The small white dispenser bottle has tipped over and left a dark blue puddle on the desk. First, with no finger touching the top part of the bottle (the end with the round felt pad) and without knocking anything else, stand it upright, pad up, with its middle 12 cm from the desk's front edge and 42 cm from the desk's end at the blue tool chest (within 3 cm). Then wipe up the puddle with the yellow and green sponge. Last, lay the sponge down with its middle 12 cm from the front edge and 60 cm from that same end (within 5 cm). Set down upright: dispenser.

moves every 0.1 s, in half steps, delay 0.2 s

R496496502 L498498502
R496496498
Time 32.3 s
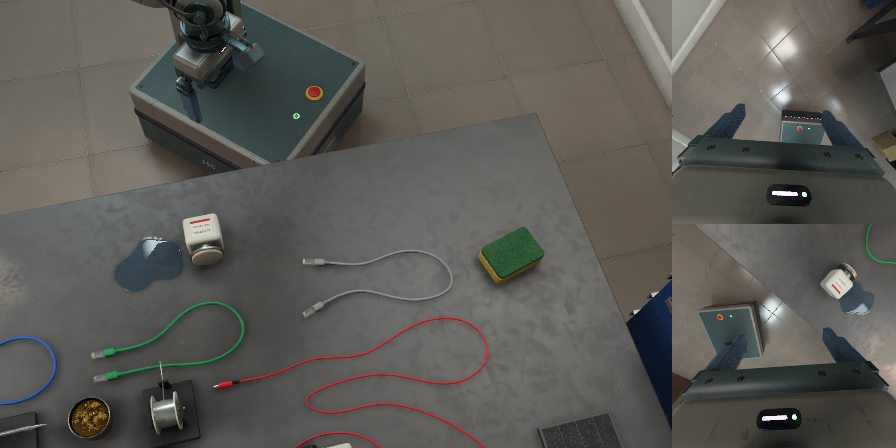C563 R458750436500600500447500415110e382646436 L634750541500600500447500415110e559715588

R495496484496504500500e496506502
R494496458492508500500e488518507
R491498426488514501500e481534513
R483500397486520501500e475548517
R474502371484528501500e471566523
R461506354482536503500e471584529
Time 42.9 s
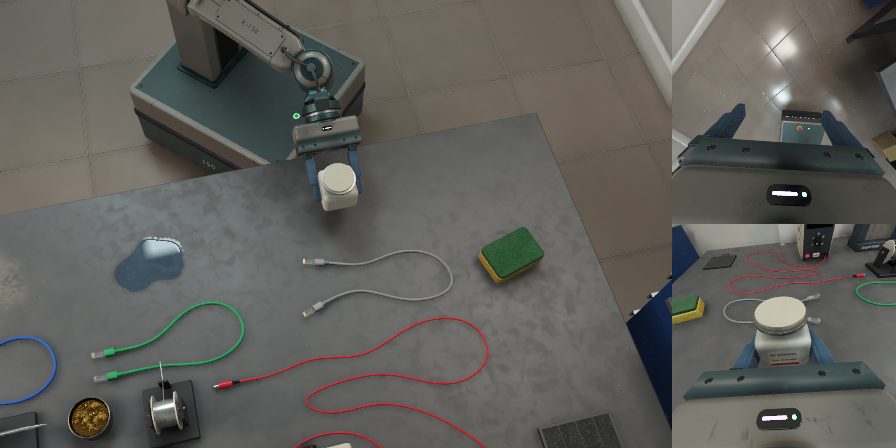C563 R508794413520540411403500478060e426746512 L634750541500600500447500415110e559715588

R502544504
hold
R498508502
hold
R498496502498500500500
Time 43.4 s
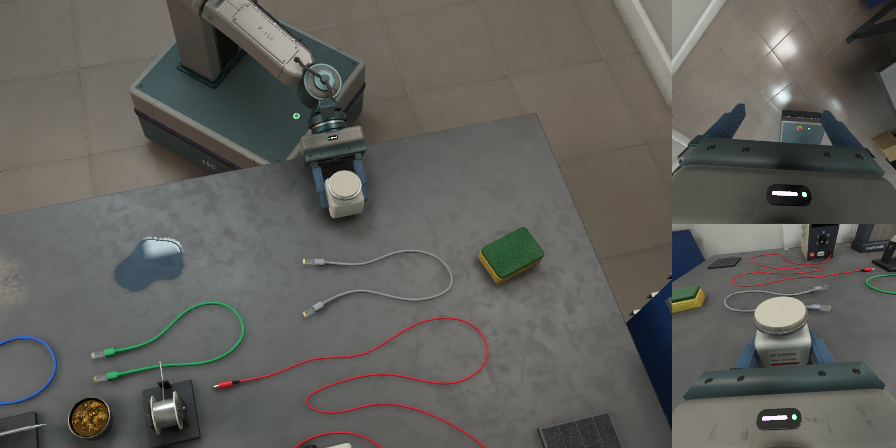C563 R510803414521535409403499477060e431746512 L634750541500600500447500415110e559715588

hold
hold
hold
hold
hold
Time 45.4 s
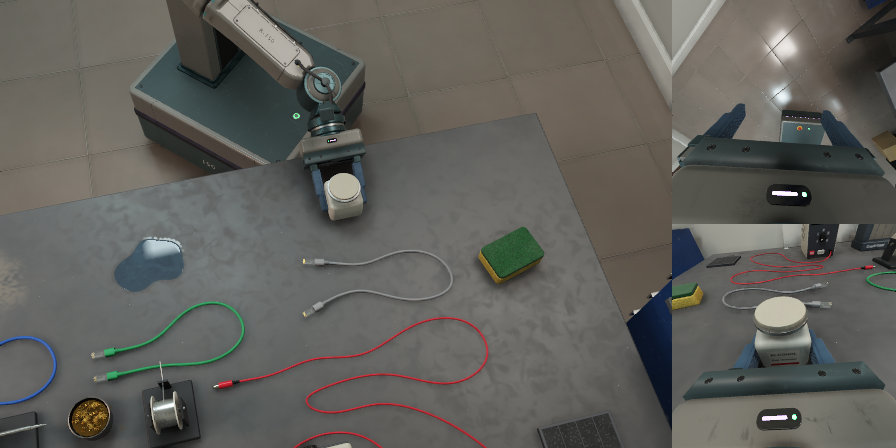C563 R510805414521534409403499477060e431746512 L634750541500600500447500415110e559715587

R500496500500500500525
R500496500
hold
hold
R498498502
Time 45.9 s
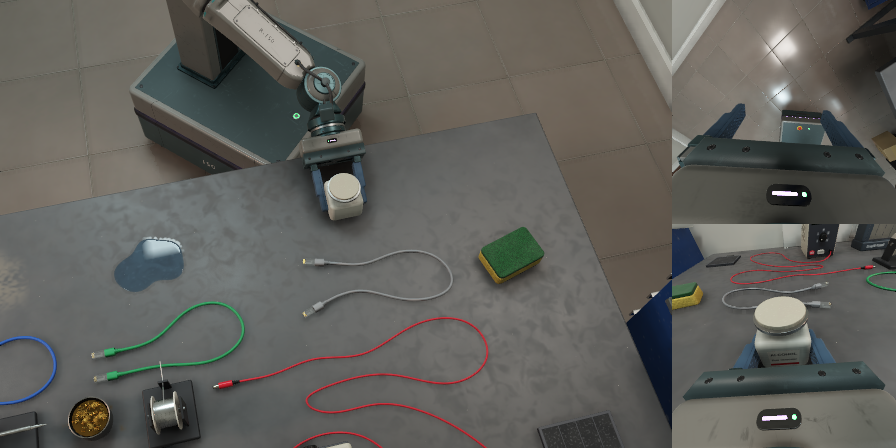C563 R510805414521534409403499477061e431746512 L634750541500600500447500415110e559715588

hold
R496492506500500500511
R495476516
R493456524500500500514
R493434530502500500500
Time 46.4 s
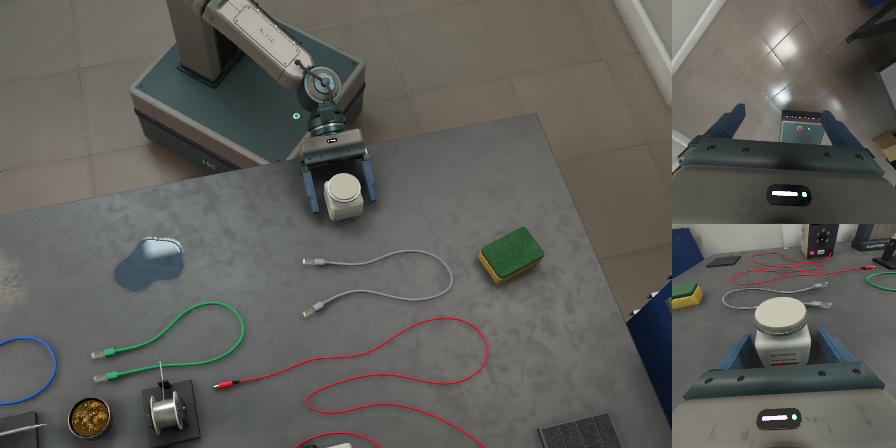C563 R510804414521534409403499477096e430746513 L634750541500600500447500415110e559715588

R495414526504498500500
R499396514506496502500
R512390497510494504500
R535394482514490505500
R565410471516488505500
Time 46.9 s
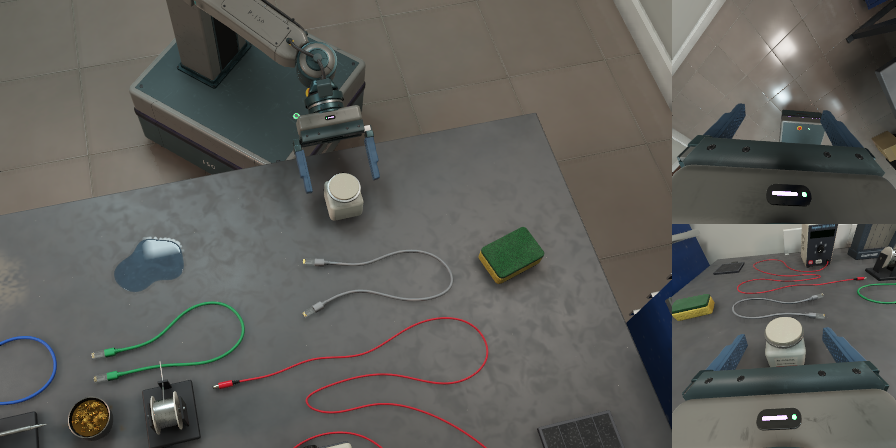C563 R509789419522537410403499476110e422746516 L634750541500600500447500415110e559715588

R594434462518488507500
R612456459518488507500
R624468456520488507500
R626472456520488507500
R626472456520488507500
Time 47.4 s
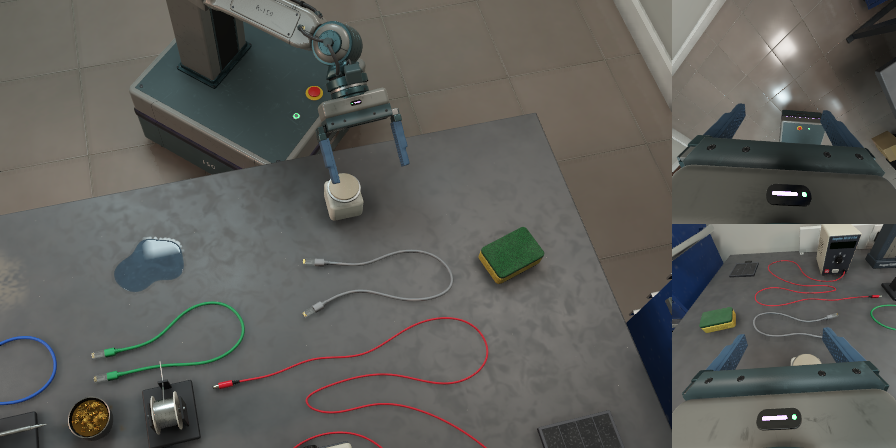C563 R525774412527549417405498468110e436745505 L634750541500600500447500415110e559715587

R626474458520488507500
R626474458520488507500
R626474458520488507500
R626472458520488507500
R622474458518488507500
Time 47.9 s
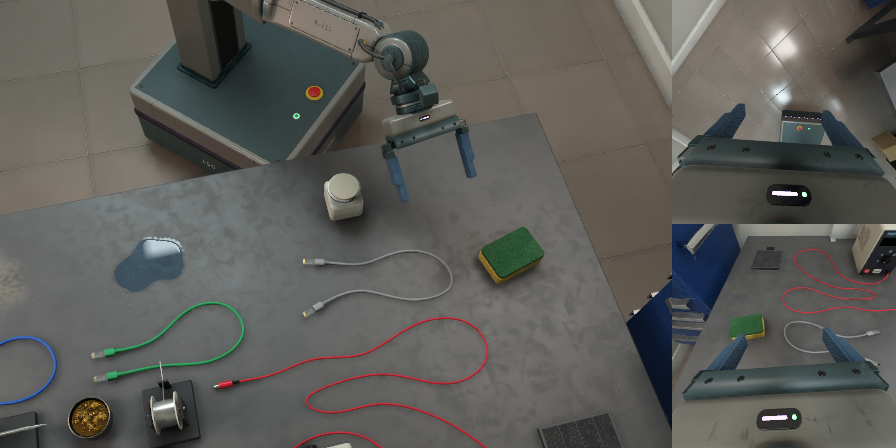C563 R552769402530562428408498460110e463737492 L634750541500600500447500415110e559715588

R614474461518488507500
R599476467516490505500
R577478474512492503500
R553484486508494502500
hold
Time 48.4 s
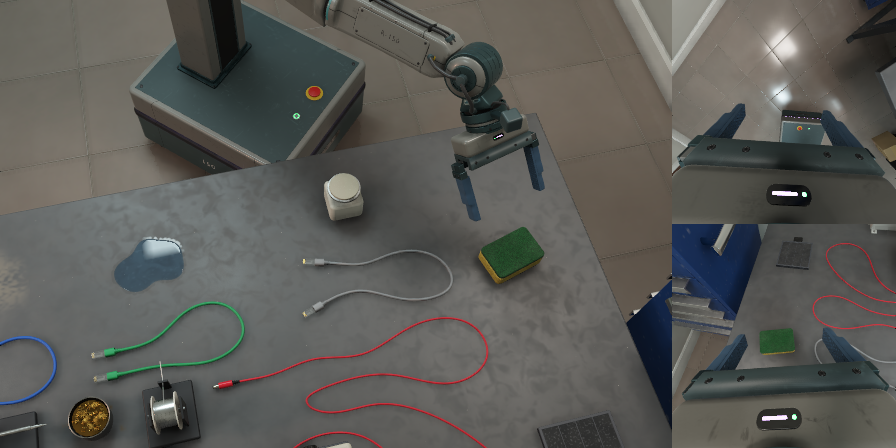C563 R576765394532572439412499453110e486719480 L634750541500600500447500415110e559715588

R510494500
R500496502502500500500
hold
hold
hold
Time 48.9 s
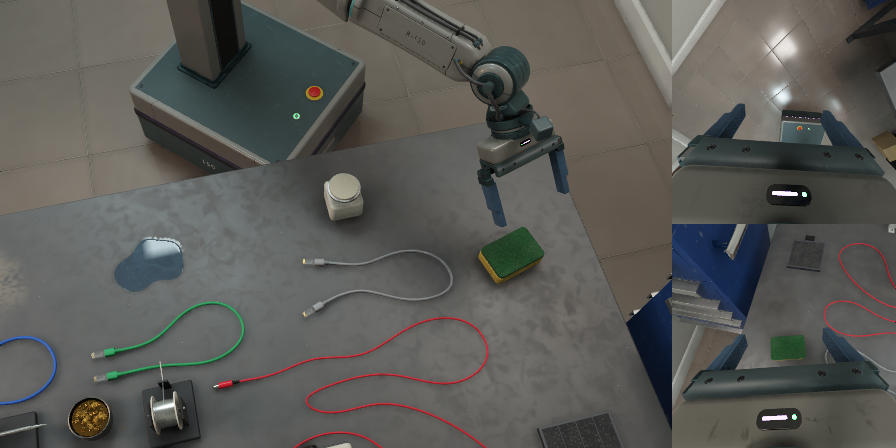C563 R582764392533574442413500451110e490714478 L634750541500600500447500415110e559715588

R498502500e506500498 L498504502e504502498
R498514502e506512498 L498516502e504514498
R498532502e506528498 L498534502e504530498
R498548502e506540498 L498550502e504542498
R498560502e508544498 L498560500e502550498
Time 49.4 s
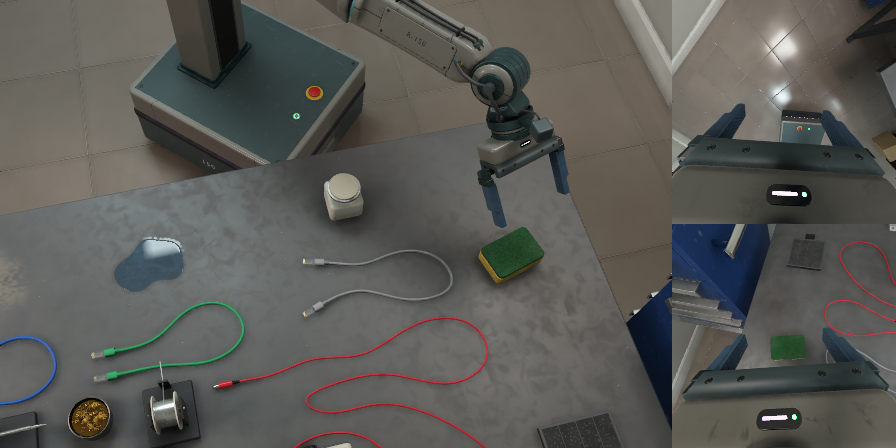C563 R582765392533574442413500451110e490715478 L634751541500600500447500415110e559716588

R498562500e508546498 L498562500e502550498
R498556502e506546498 L498556500e502550498
R498550502e506546498 L498552502e504550498
R498546502e506548498 L498548502e504548498
R498550502e506548498 L498550502e504550498
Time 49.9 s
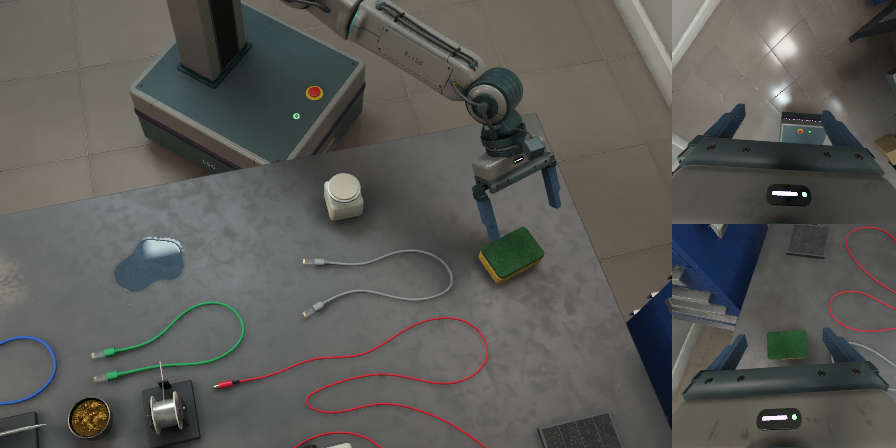C563 R582777392533575442413500451110e491725478 L634763541500600500447500415110e558726588

R498550502e506548498 L498550502e504550498
R498552502e506548498 L498550502e504550498
R498550502e506548498 L498550502e504550498
R496544502e504550498 L498546502e504548498
R496532502e504546498 L498534502e506542496
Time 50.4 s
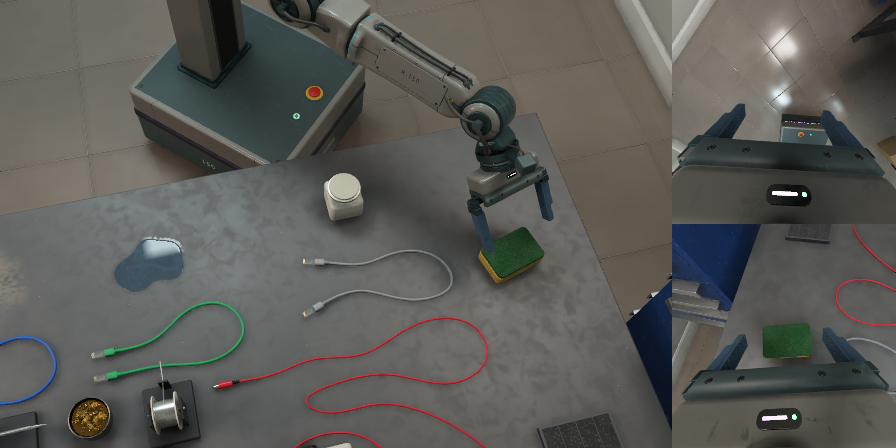C563 R582790392533574442413500451110e491739478 L634775541500600500447500415110e558740588

hold
hold
hold
hold
hold
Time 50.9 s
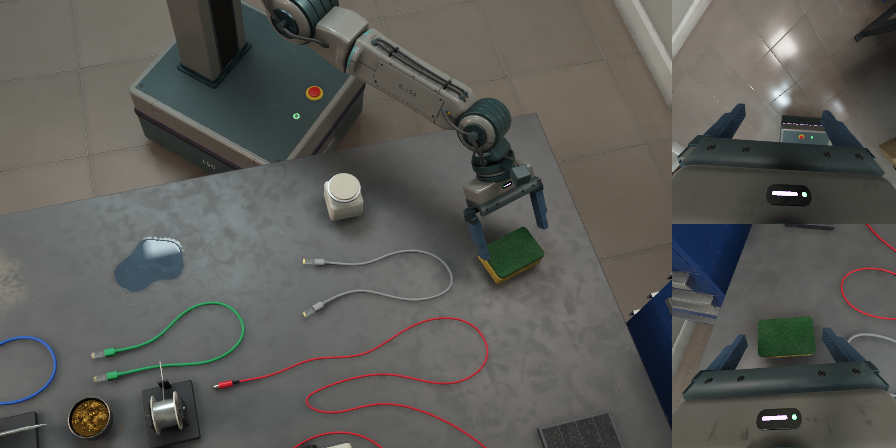C563 R582795392533575442413500451110e490745478 L634781541500600500447500415110e559746588

hold
R502510494
R501522488500502500500
R501532486
R501538488
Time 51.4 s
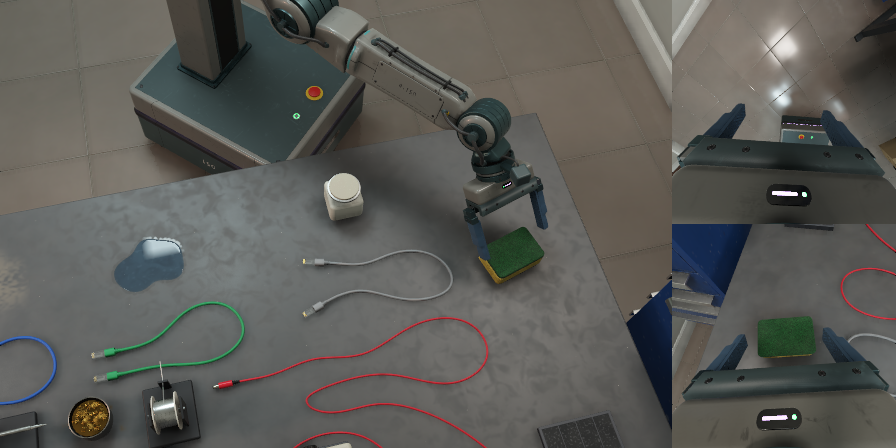C563 R582796392533574442413500451110e491744477 L634781541500600500447500415110e559746588

R502538492
R502532496
R500520500
R498508502
hold
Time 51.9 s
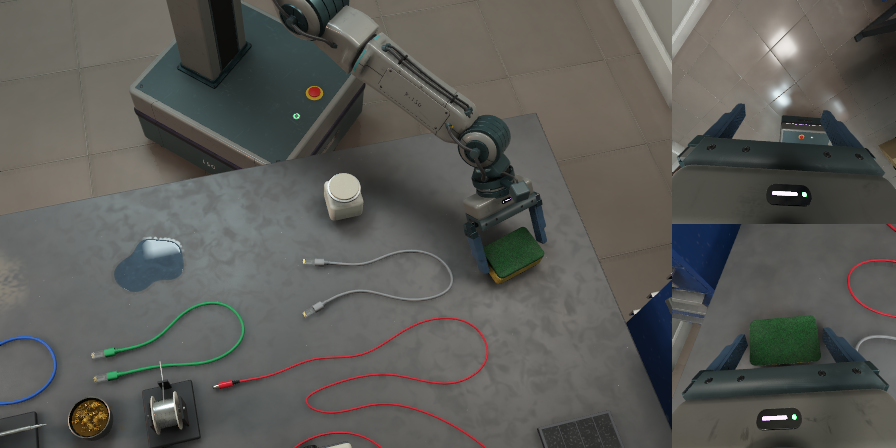C563 R583804389532575441412500452110e495738474 L634781541500600500447500415110e559746588

R496496502500500500496
hold
hold
hold
hold
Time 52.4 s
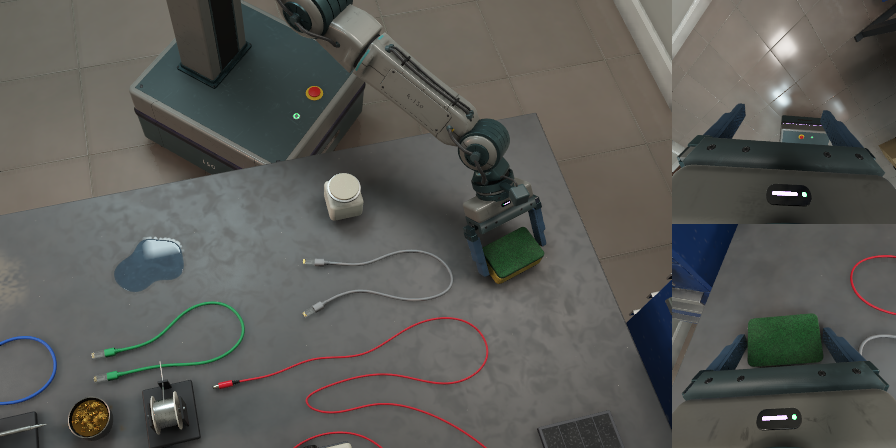C563 R583805389532575442412500452110e496737474 L634781541500600500447500415110e559746588

R496496502500500500496
hold
R498496502500500500496
hold
R498494504498500500496
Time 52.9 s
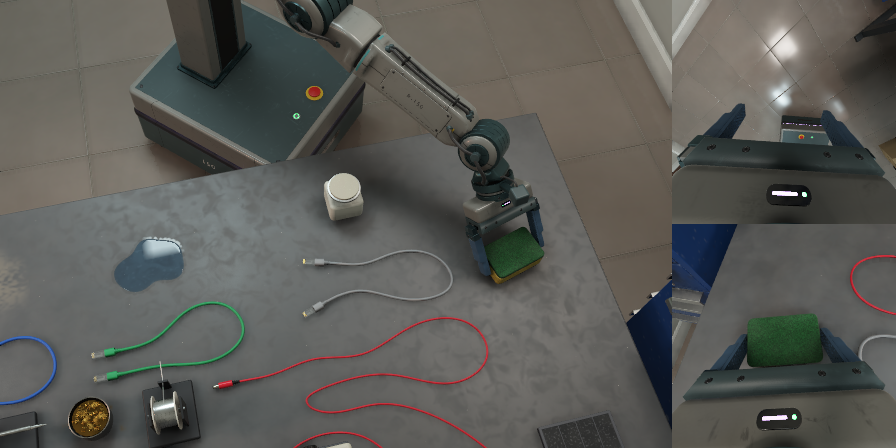C563 R583805389532575442412500452102e496737474 L634781541500600500447500415110e559746588

hold
R496496504500500500496
hold
R496496502500500498496
hold
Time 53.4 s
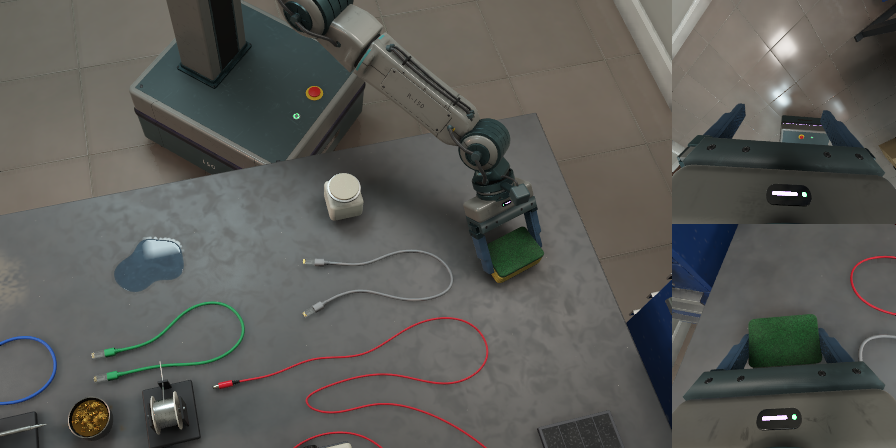C563 R583805389532575441412500452091e496737474 L634781541500600500447500415110e559746588

R496496502500500500496
hold
R496496502500500500496
hold
R496496502500500500496
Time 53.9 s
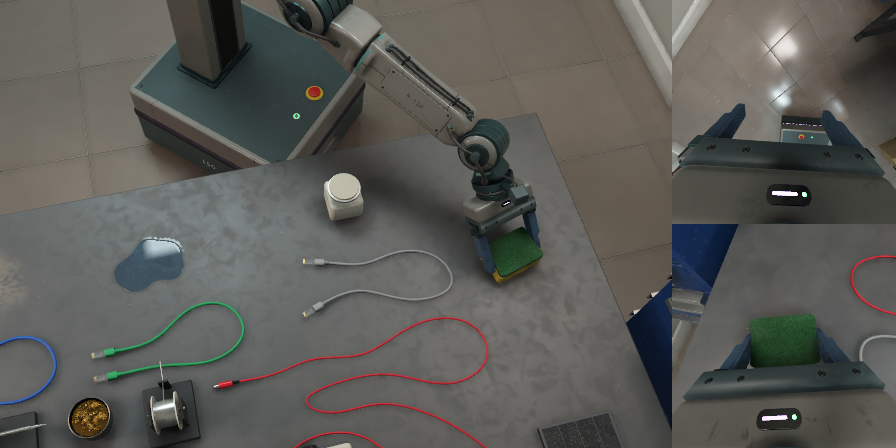C563 R583805389532574441412500452085e496737474 L634781541500600500447500415110e559746588

hold
R496496502500500500496
hold
R496496504500500500496
hold
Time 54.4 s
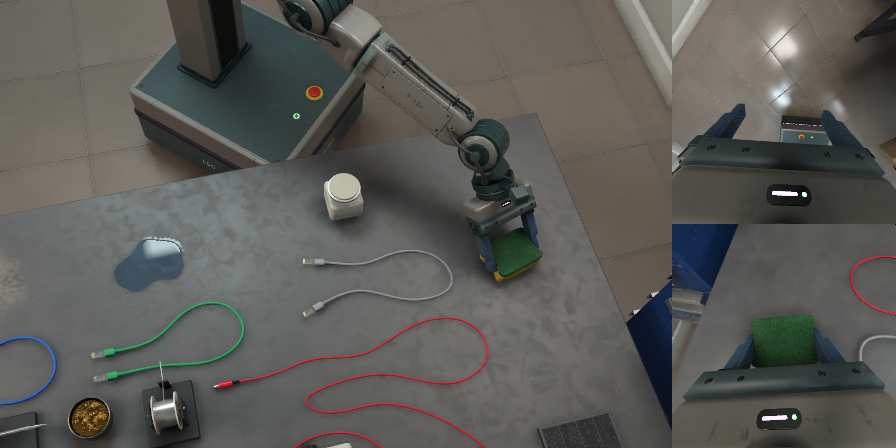C563 R583805389532574441412500452077e496737474 L634781541500600500447500415110e559746588

R496496502500500500496
hold
hold
hold
hold
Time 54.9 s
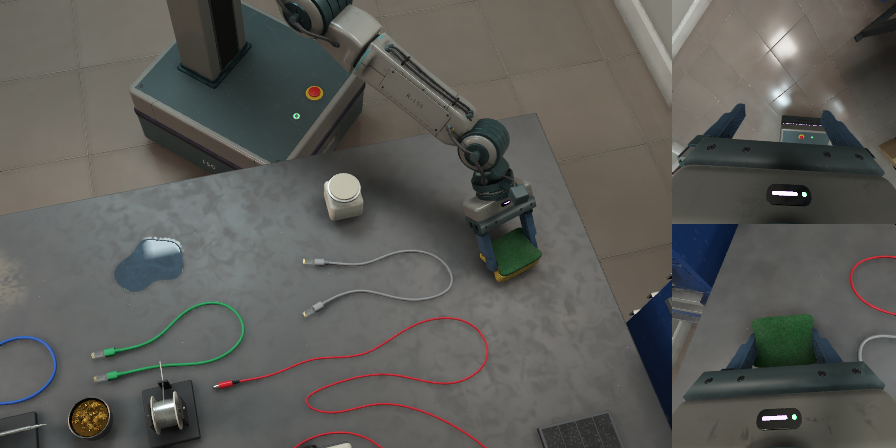C563 R583805389532574441412500452073e496737474 L634781541500600500447500415110e559746588

R498498502500500500496
R498498502500500500490
hold
R496498504500500500507
hold
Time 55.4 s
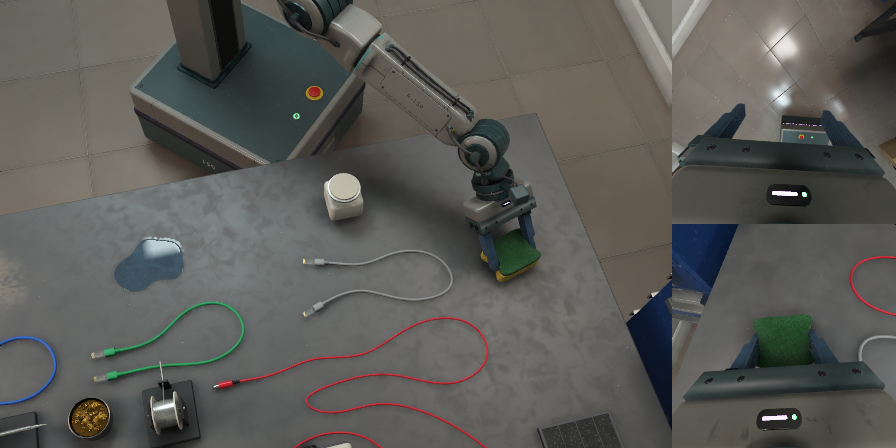C563 R583805389532574441412500452065e496737474 L634781541500600500447500415110e559746588

hold
hold
R496496502
hold
R498492502
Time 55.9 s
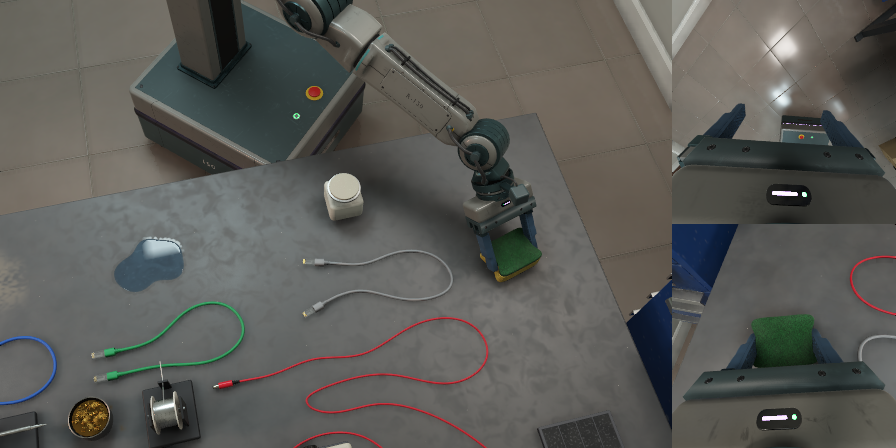C563 R583805389532574441412500452073e496737474 L634781541500600500447500415110e559746588

R498478502
R496458502
R486430501500502500500
R472408499500504500500
R444404497500508500500
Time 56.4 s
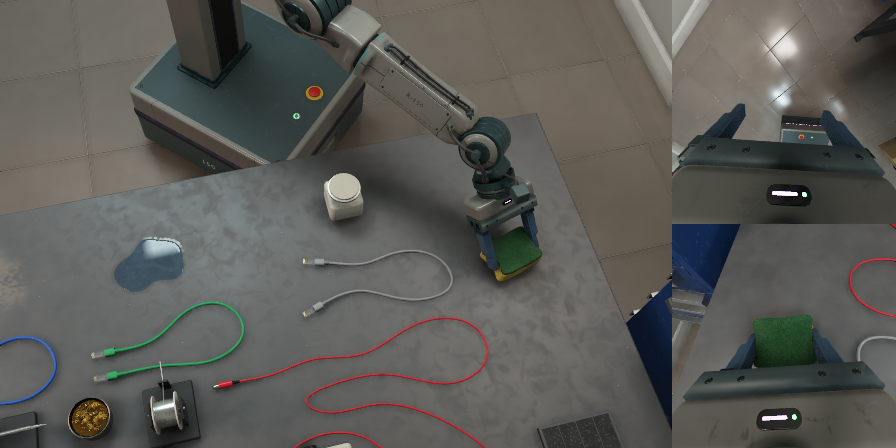C563 R583802389532575441412500452073e494740475 L634781541500600500447500415110e559746588

R418412494500512500500
R389432489500516500500
R371450488500518500500
R359464486498520500500
R355472487498522500500
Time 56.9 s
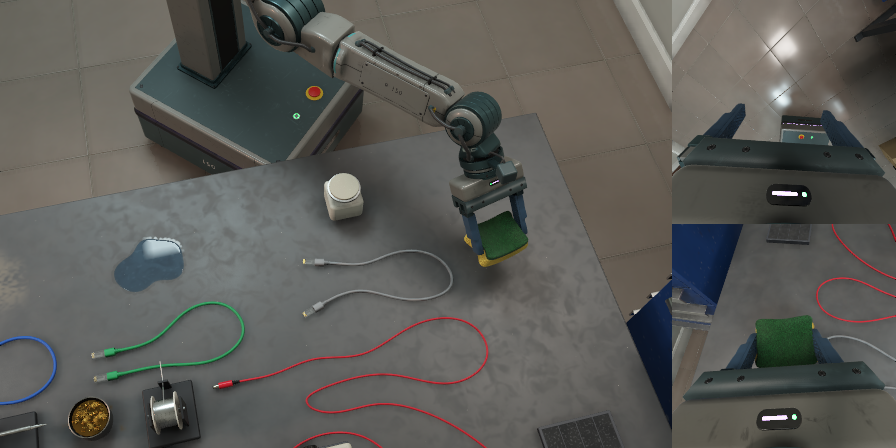C563 R571786388528575440410500457073e483749476 L634781541500600500447500415110e559746588

R355476487500522500500
R353478485500522500500
R353482485500522500500
R353486485500522500500
R353490487500522500500
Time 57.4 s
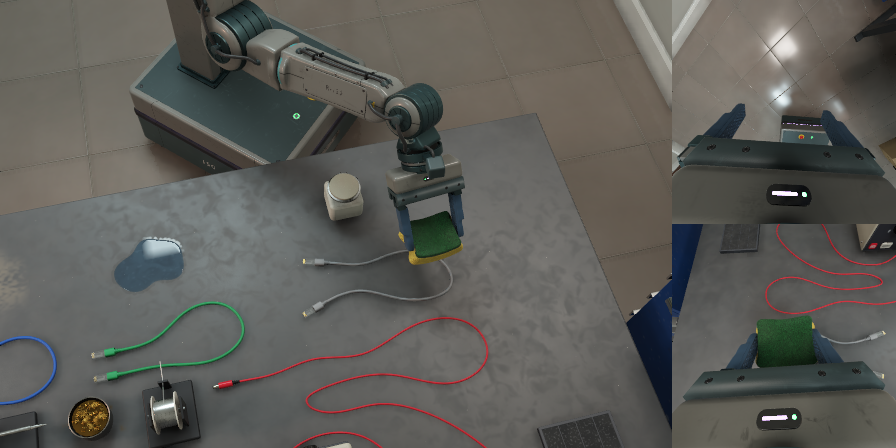C563 R539779385519574436404500473073e455760472 L634781541500600500447500415110e559746588

R353494487500522500500
R353496487500522500500
R353500487500522502500
R353504487500522502500
R355510489500522502500
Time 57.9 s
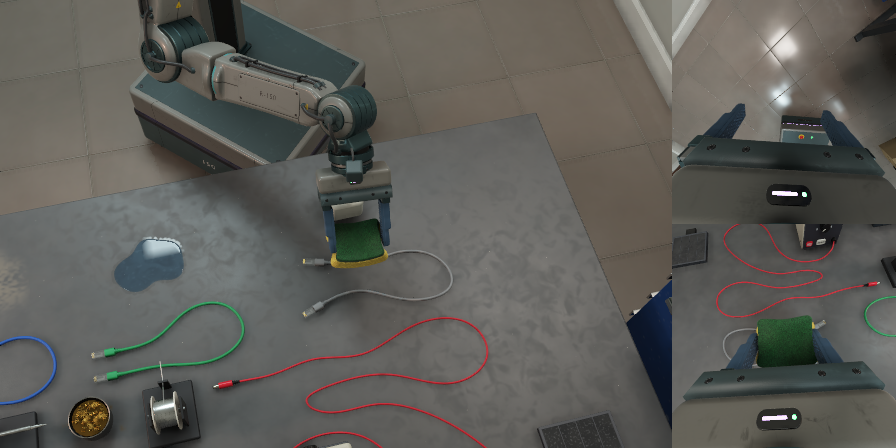C563 R508778381509574434401501488073e427759465 L634781541500600500447500415110e559746588

R355516489500522500500
R357522488500522500500
R357526488500520500500
R359530490500520500500
R359534490500520500500
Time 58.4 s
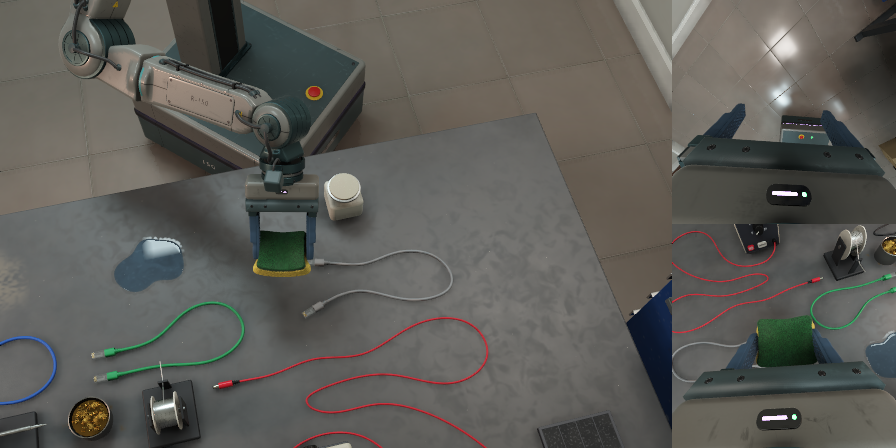C563 R478782378498575433400500504073e398747459 L634781541500600500447500415110e559746588

R361536490500520500500
R361536490500522500500
R361536490500522500500
R363536490500520500500
R371540492500518500500
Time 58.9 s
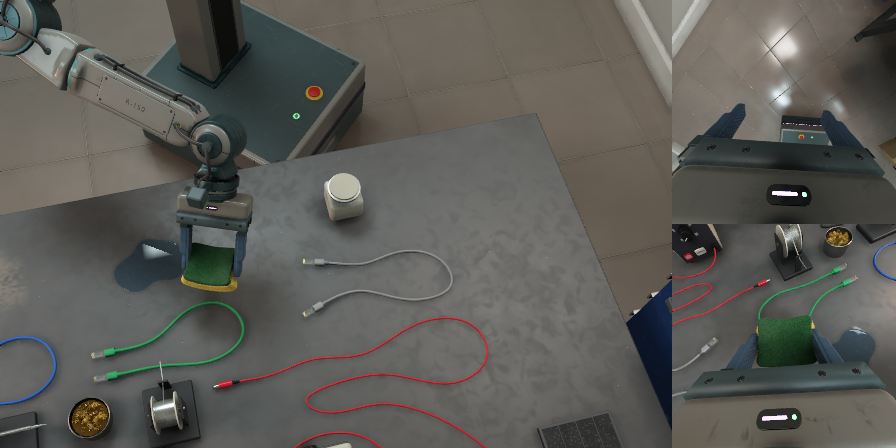C563 R452789376489574434401500517073e381731456 L634781541500600500447500415110e559746588

R406550494500514500500
R444560499
R476556501
R492544502
R498524502500500502500
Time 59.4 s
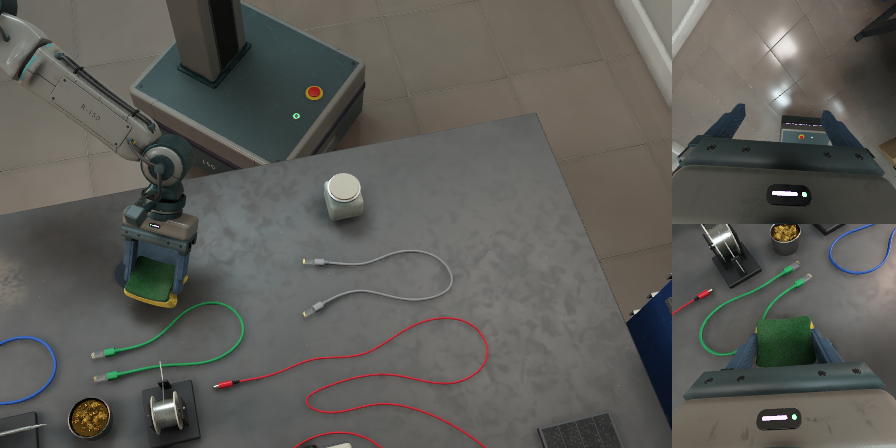C563 R429799373482574436404501528073e371720455 L634781541500600500447500415110e559746588

hold
R500504502
hold
hold
hold
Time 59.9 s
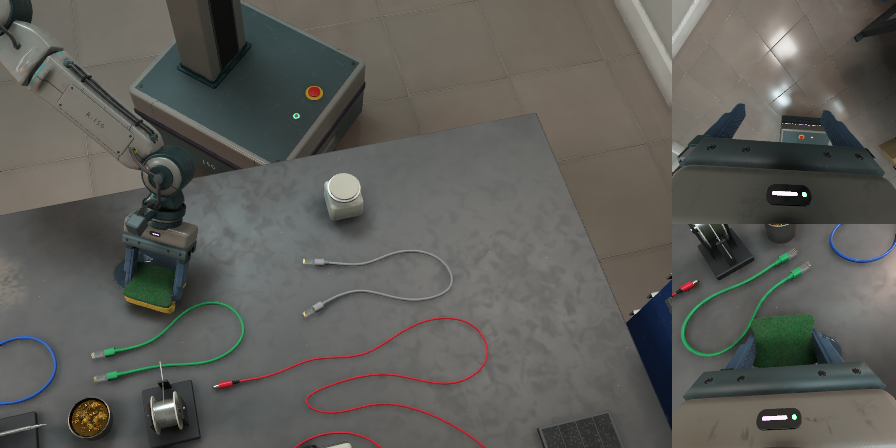C563 R428805373481574436404500529074e373728459 L634781541500600500447500415110e559746588

R498498502
hold
hold
hold
hold
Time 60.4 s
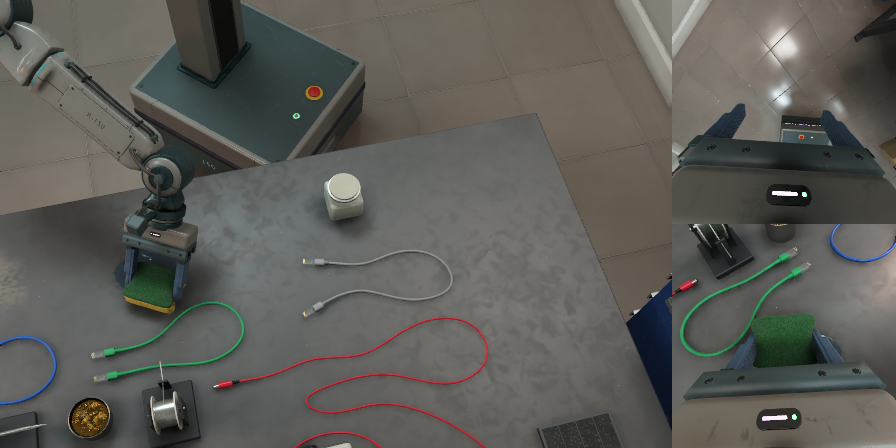C563 R428806373481574436404500529074e373728459 L634781541500600500447500415110e559746588

hold
hold
R503498514
R507498528
R510498540
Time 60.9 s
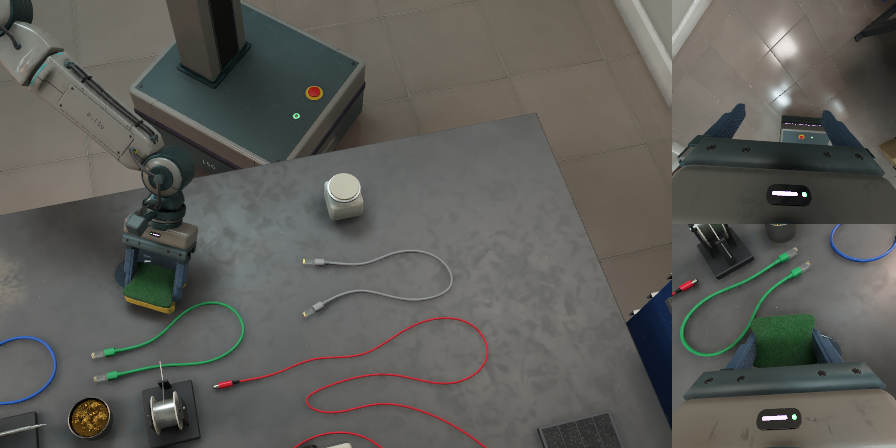C563 R428806373481574436404500529074e373727459 L634781541500600500447500415110e559746588

R512498545
R512498547
R514498549
R514498549
R514498549
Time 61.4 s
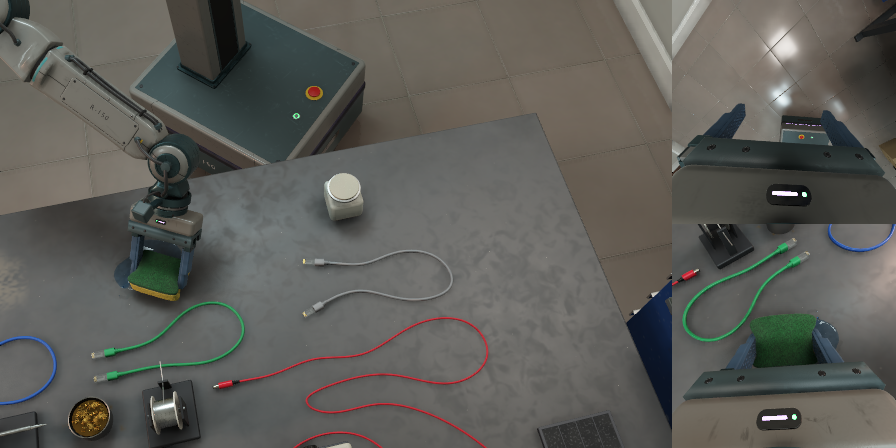C563 R430806380481574436404500529074e371728461 L634781541500600500447500415110e559746588

R514498547
R514496547
R512492545
R508484540
R491470516
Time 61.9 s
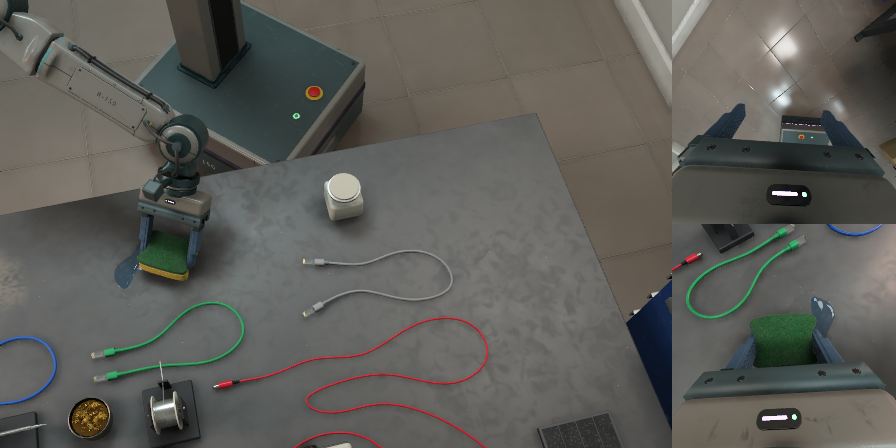C563 R434805390481574436404500529074e369730464 L634781541500600500447500415110e559746588

R471460485
R444466455
R425480433
R414490424
R419496426
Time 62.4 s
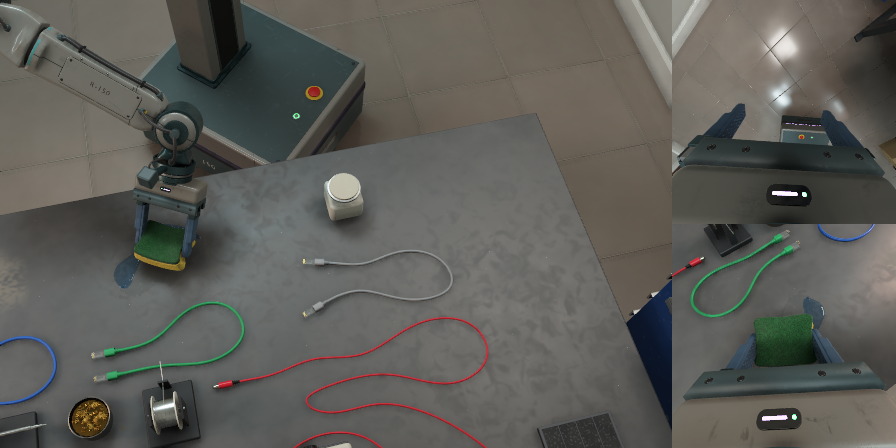C563 R429800389481574436404500529073e366714456 L634781541500600500447500415110e559746588

R439510445
R462524468
R481530489
R494524500
R501514512
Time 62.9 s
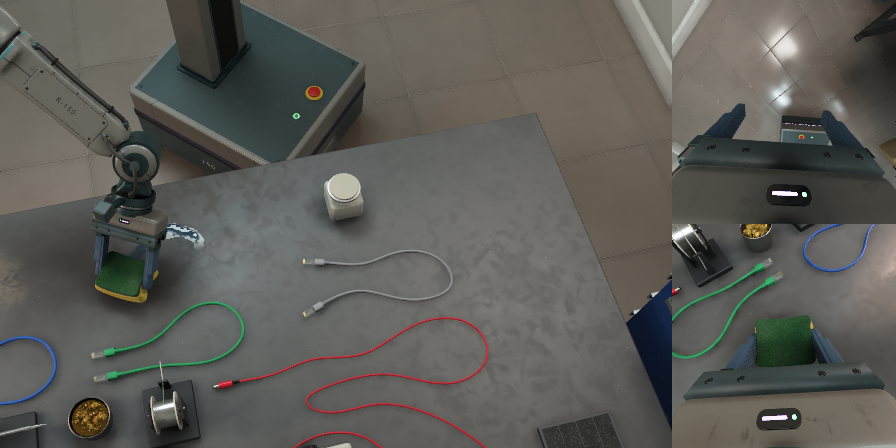C563 R416803376481575436404500529073e366708453 L634781541500600500447500415110e559746588

R505506520
R507500530
R510500540
R512498545
R512498549
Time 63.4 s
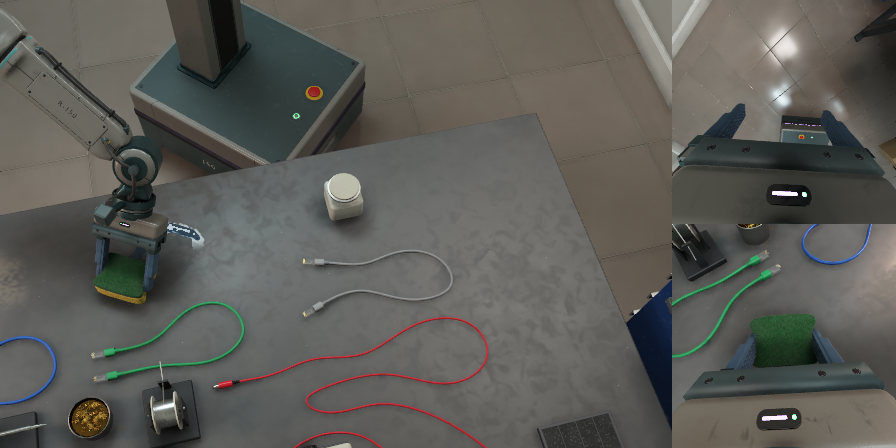C563 R416806379481574436404500529074e365711456 L634781541500600500447500415110e559746588

R512498549
R514498549
R514498549
R514498549
R514498549
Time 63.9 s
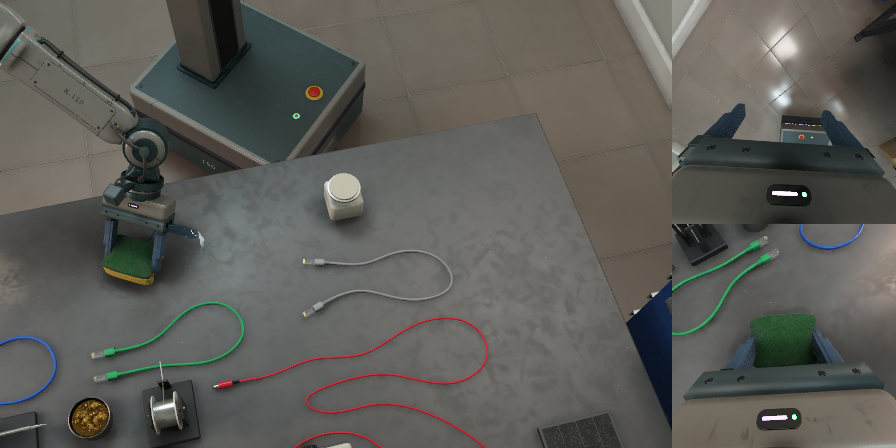C563 R419806388481574436404500529074e364712457 L634781541500600500447500415110e559746588

R512496547
R510482542
R508466540
R508462554
R507472568
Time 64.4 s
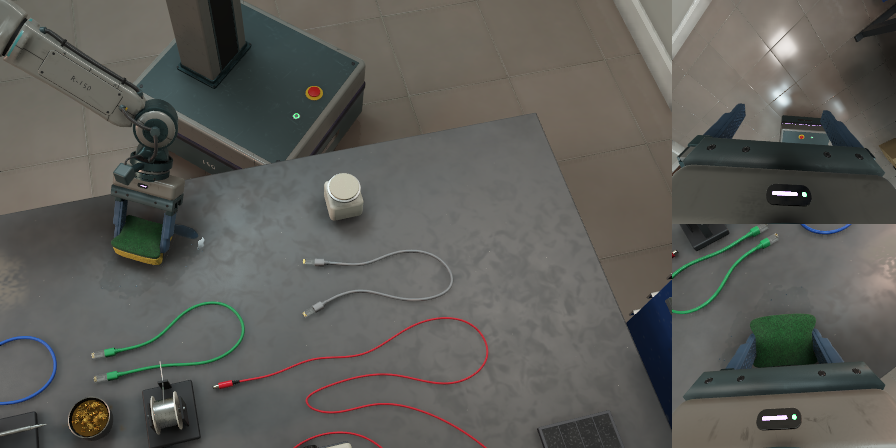C563 R421805396481574436404500529074e362712459 L634781541500600500447500415110e559746588

R505500562
R504522540
R505530518
R512522503
R524510497
